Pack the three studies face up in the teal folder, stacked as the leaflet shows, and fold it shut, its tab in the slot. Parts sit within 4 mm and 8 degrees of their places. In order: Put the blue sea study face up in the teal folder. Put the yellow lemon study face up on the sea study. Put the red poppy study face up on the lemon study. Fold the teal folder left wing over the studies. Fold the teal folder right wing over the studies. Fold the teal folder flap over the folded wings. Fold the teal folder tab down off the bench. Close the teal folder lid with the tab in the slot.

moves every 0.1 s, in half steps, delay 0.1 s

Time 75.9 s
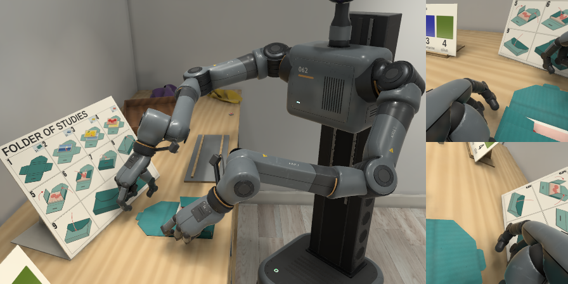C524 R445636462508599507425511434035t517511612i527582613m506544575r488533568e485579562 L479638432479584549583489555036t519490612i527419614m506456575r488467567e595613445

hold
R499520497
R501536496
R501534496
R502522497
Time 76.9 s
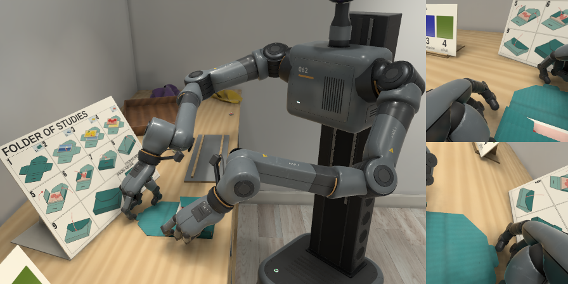C524 R448642461507600507425510434035t517511612i527582614m506544575r488533568e485582562 L479638432479584549583489555036t519490612i527419614m506456575r488467567e595613445

R499512502482500520500
R502512501483500518500
R504502501490498512500
R508502498493498507500
R511502498
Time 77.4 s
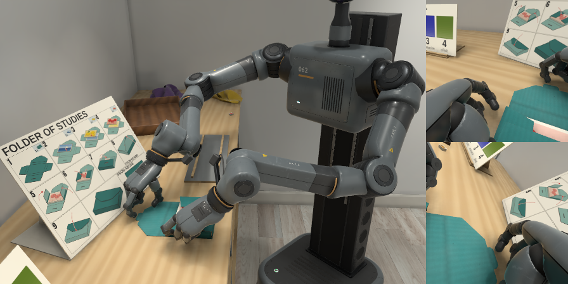C524 R449642460494600495426492434035t517512612i527582614m506544575r488533568e485585569 L479638432479584549583489555036t519489612i527419614m506456575r488467567e595613445

R513502499501500498500 L500510500
R512502500506500494500e497488493
R510502499508500491500
R506504499508502491500
R501504498508500491500
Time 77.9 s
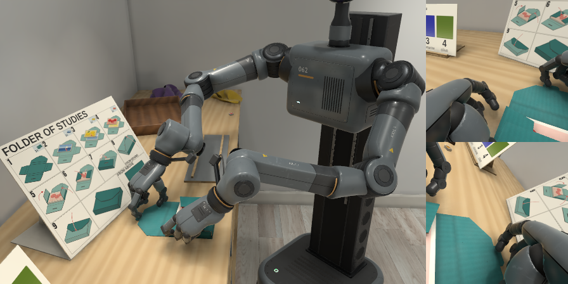C524 R452642461499600499425499434035t517511612i527582614m506544575r488533568e485584567 L479638432479584549583489555035t519489612i527419614m506456575r488467567e595612445

R498502499508500491500
R498504499
R498502499502500497500
R492486497508500491500
R486472493514500485500
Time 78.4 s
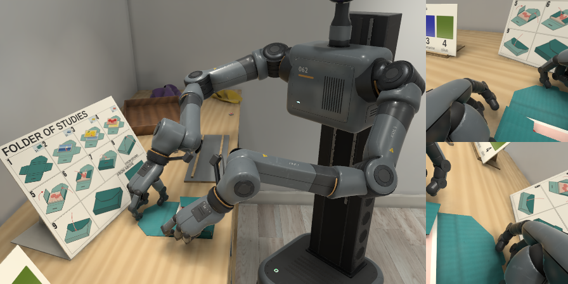C524 R451641461506600505425508434035t517511612i527582613m506544575r488533568e485582563 L479638432479585549583489555035t519489612i527419614m506456575r488467567e595613445

R479476477509500489500
R477492466
R483500475
hold
hold
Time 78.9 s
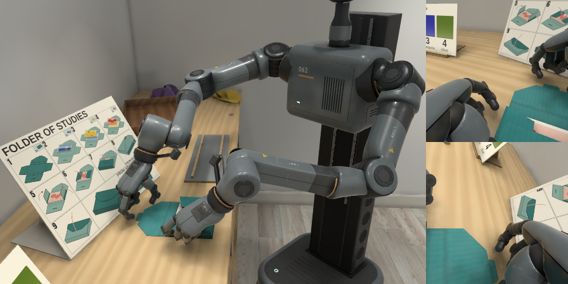C524 R448638456510599509426514434035t517511612i527582613m506544575r488533568e487579554 L479638432479584549583489555035t519489612i527419614m506456575r488467567e595613445

hold
R494516520491500511500
R495528537482500520500
R502526533481500521500
R510518514483500518500
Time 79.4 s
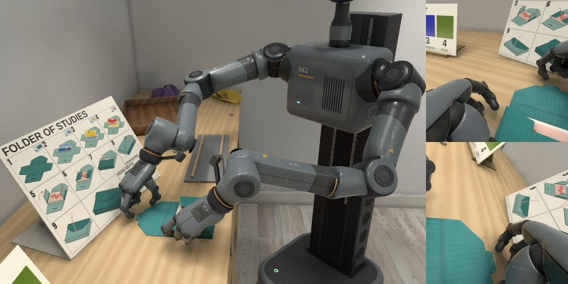C524 R447641461498600499425498434035t517511612i527582613m506544575r488533568e485583566 L479638432479585549583489555035t518489612i527419614m506456575r488467567e595612445

R514510500491500511500e500508522
R514506497 Lt499500500
R514504497501500498500
R514504500504500493500
R512504500507500490500
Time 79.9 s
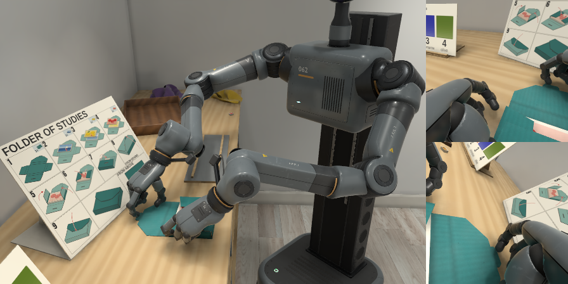C524 R451642461496600496425494434034t517512612i527582613m506544575r488533568e485584568 L479638432479584549583489555035t519489612i527419614m506456575r488467567e595612445

R508504498508500491500
R502506497508500491500
R499506497508500491500
hold
hold
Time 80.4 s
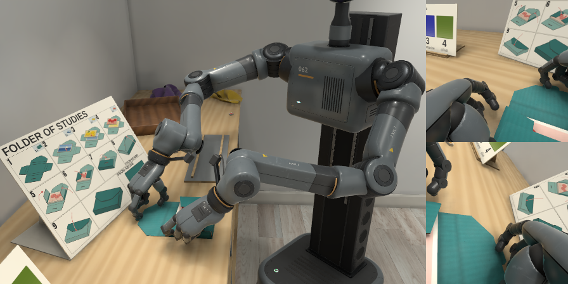C524 R452642461503600502425504434035t517511612i527581613m506544575r488533568e485583565 L479638432479584549583489555035t519489612i527419614m506456575r488467567e595612445

R500490500505500496500
R496474495508498491500
R478476476509498489500
R464492464508500491500
R474498474506500494500
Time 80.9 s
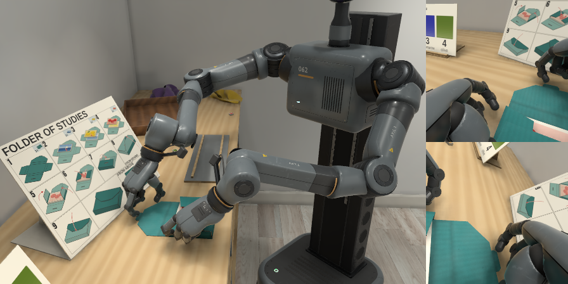C524 R448638456510599509426514434035t517511612i527582613m506544575r488533568e486580557 L479638432479584549583489555036t519490612i527419614m506456575r488467567e595613445

hold
R497500501
hold
hold
hold
R491512518499502502500
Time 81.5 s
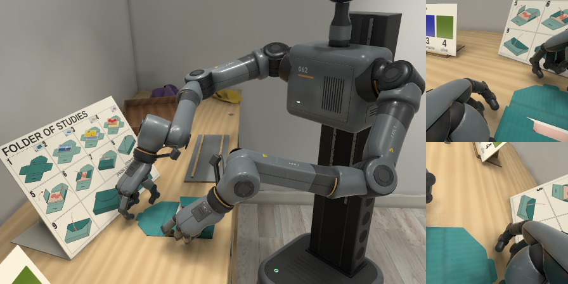C524 R447638456510599510426514434035t517511612i527582613m506544575r488533568e486579555 L479638432479584549583489555035t519489612i527419614m506456575r488467567e595612445

R482520534496502502500
R487522527
R497518508e497498508
R506512499e498498499
R508506498
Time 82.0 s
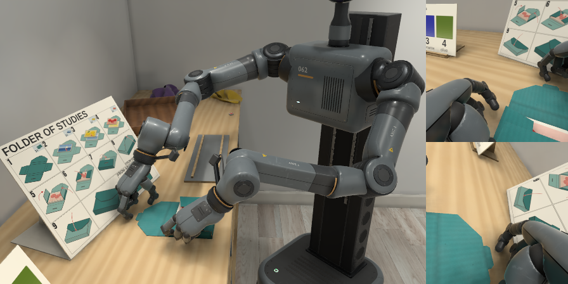C524 R445642461509599508425512434035t517511612i527581613m506544575r488533568e485580560 L479638432479584549583489555035t519489612i527419614m506456575r488467567e595613445

R513506499
R513506499
hold
hold
R504504498
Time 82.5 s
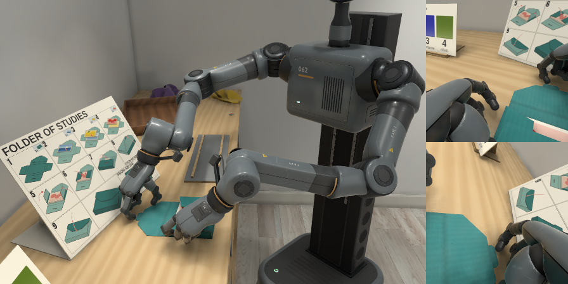C524 R448642461509599507425512435035t517511612i527582613m506544575r488533568e485581561 L479638432479584549583489555035t519489612i527419614m506456575r488467567e595613445

hold
R504500498
R504496498
R504496498
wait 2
R504500498497498505500
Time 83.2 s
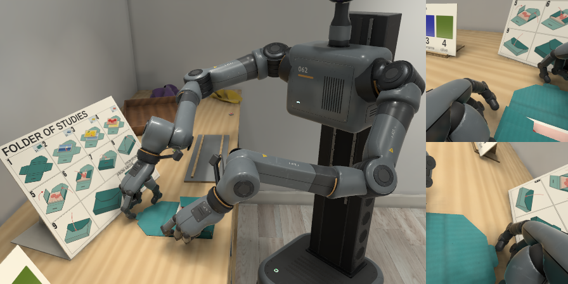C524 R448641461509599508425511435036t517511612i527583614m506544575r488533568e485580561 L479638432479584549583489555036t519489612i527419614m506456575r488467567e595613445

R504500498492498509500
R506504499487500516500
R508506498483500518500
R510508499486498515500
R512506496489498509500
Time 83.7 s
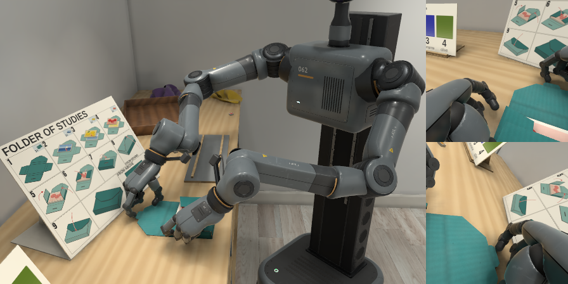C524 R448642461496600497425495435036t517512612i527584614m506544575r488533568e485583568 L479638432479584549583489555036t519489612i527419614m506456575r488467567e595612445

R515506495496498502500
R513504499505498496500
R510506499507500493500
R507506497508500491500
R504506498509500489500
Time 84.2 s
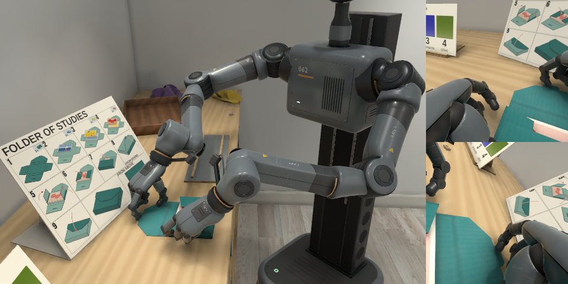C524 R452642461500600500425500434035t517512612i527582613m506544575r488533568e485583567 L479638432479584549583489555035t519489612i527419614m506456575r488467567e595613445

R501504498508500491500
hold
hold
R498494496503516495500e500490486
R497482493504530493500
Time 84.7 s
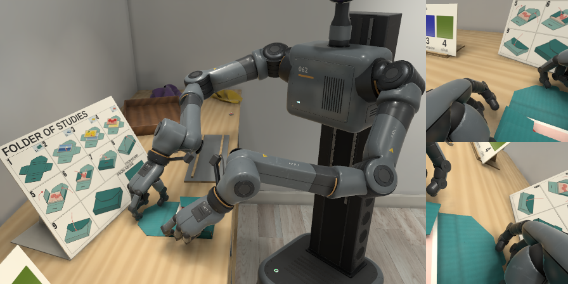C524 R452642461505600503422505438035t517511612i527582613m506544575r488533568e485582564 L479638432479584549583489555035t519489612i527419614m506456575r488467567e595613445

R491484492504536493500
R487494494504536493500
R487500494504536493500
R489502495503536495500
R489502495503536495500
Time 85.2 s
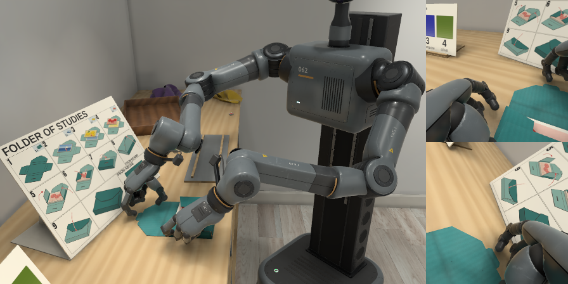C524 R450640459512599504406513468035t517511612i527582613m506544575r488533568e487582555 L479638432479584549583489555035t519489612i527419614m506456575r488467567e595613445

R489504495503534495500
R494512498502522497500
R497520501
R504516501
R508506498
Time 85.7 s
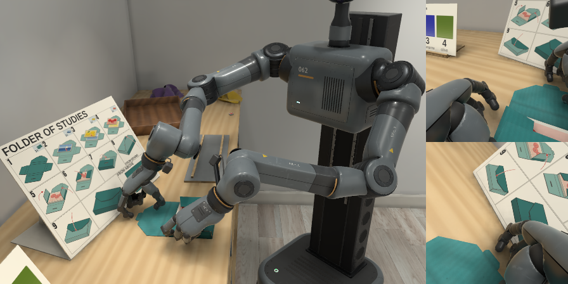C524 R449642459515599502402515484035t517511612i527582613m506544575r488533568e489583550 L479638432479584549583489555035t519489612i527419614m506456575r488467567e595613445

R511506498
R513506499
hold
hold
hold
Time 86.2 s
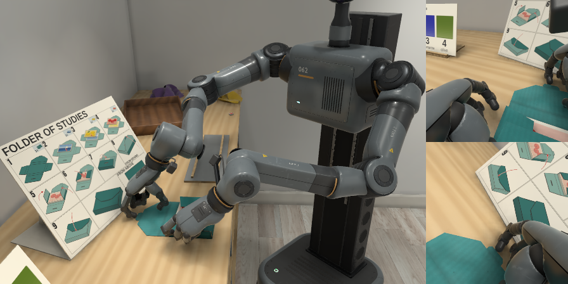C524 R451642458515599502402515484035t517511612i527582613m506544575r488533568e489583550 L479638432479584549583489555035t519489612i527419614m506456575r488467567e595613445

R503506499
R506506499
R506506499
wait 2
R503502499
R503498499
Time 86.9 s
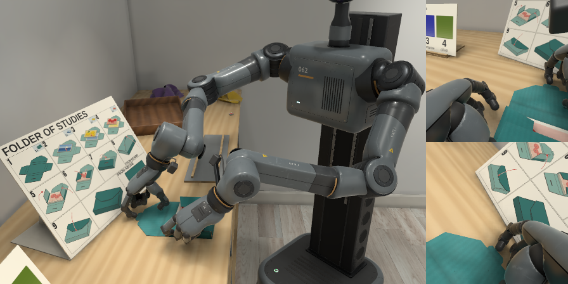C524 R452642459515599502402515485036t517511612i527584613m506544575r488533568e489583551 L479638432479584549583489555035t519489612i527419614m506456575r488467567e595613445

R501496498e497490501
R501492498
hold
hold
hold
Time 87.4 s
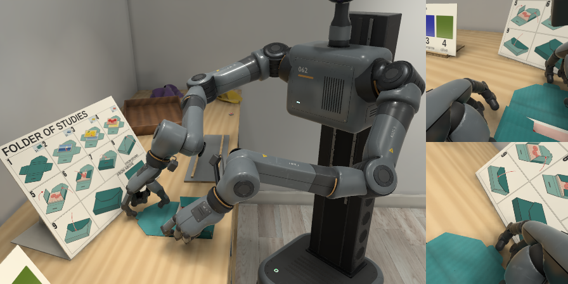C524 R452640459515599503402515484036t517511612i527584614m506544575r488533568e488582551 L479638432479584549583489555035t519489612i527419614m506456575r488467567e595613445

R501490498
R504478498
R507472497
R509468497
R512466496
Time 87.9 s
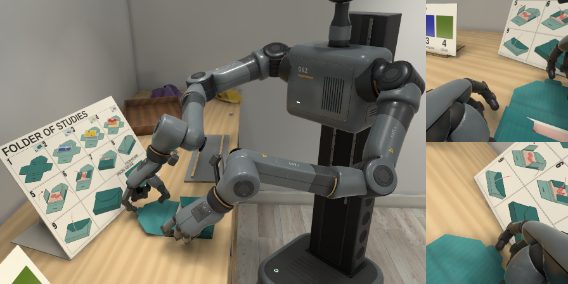C524 R453635458515599503402515485037t517511612i527585614m506544575r488533568e488580551 L479638432479584549583489555036t519489612i527419614m506456575r488467567e595613445

R511470498500496500500
R485488505500484500500
R463506509500470500500
R463524509501466498500
R477532506501464498500
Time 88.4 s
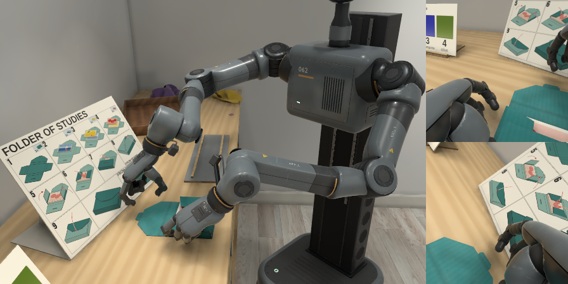C524 R449633460515599506407516466035t517511612i527582614m506544575r488533568e486579554 L479638432479584549583489555035t519489612i527419614m506456575r488467567e595613445

R483536503498464499500
R485532505497466501500e495502518
R491520503500480500500e498498511
R496508499500494500500
hold
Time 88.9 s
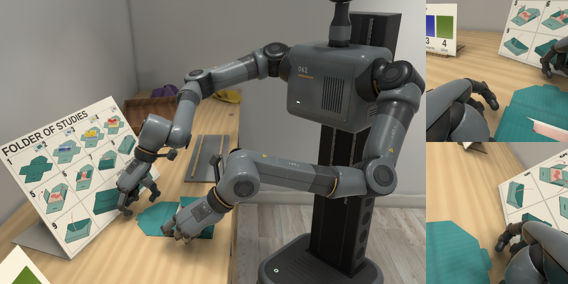C524 R446639461513599509417516446035t517511612i527582614m506544575r488533568e486580557 L479638432479584549583489555035t519489612i527419614m506456575r488467567e595613445

hold
R507508483499484502500
R511514469499470502500
R509516475499480502500
R507516490
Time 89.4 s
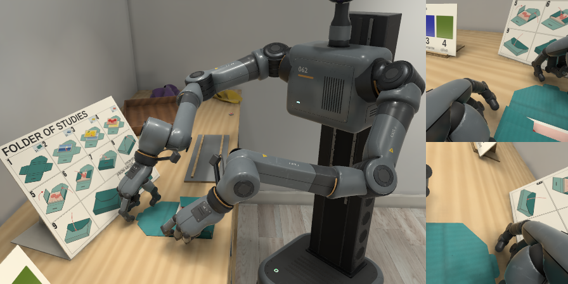C524 R448641456510599510425514435035t517511612i527582614m506544575r488533568e487581555 L479638432479584549583489555035t519489612i527419614m506456575r488467567e595613445

R508512498
R510506499
R513506499
R513502499
R510480499501498498500
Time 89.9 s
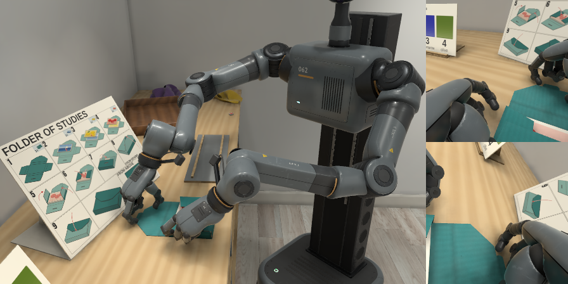C524 R450641456510599509425514435036t517511612i527584614m506544575r488533568e487582556 L479638432479584549583489555035t519489612i527419614m506456575r488467567e595613445

R509460497
R508466496
R507488497
hold
hold
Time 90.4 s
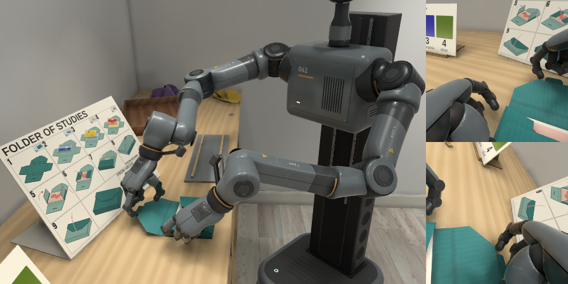C524 R451636456510599509425514435036t517511612i527584614m506544575r488533568e486579556 L479638432479584549583489555035t519489612i527419614m506456575r488467567e595613445

R515478495
R528454494
R543448493
R549454491e495476504
R528462494503498495500
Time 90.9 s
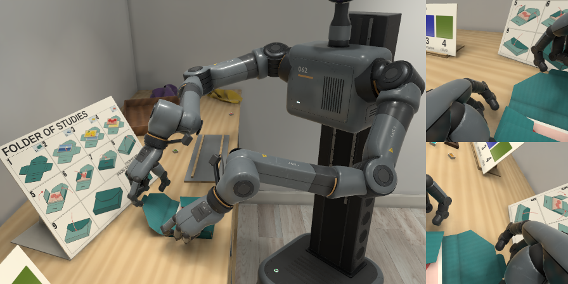C524 R458625455510599509425513435036t517511612i527584613m506544575r488533568e485575558 L479638432479585549583489555035t519489612i527419614m506456575r488467567e595612445

R494474498507500493500
R456504509507500493500
R437540519504498493500
R442568526503500495500
R459578526
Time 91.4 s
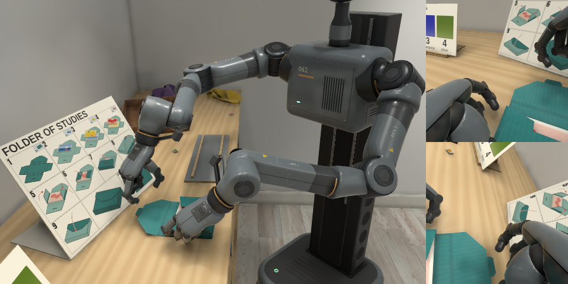C524 R449630459516598514427521435035t517511612i527582614m506544575r488533568e486576555 L479638432479584549583489555035t519489612i527419614m506456575r488467567e595612445

R479554517
hold
hold
hold
R498502499
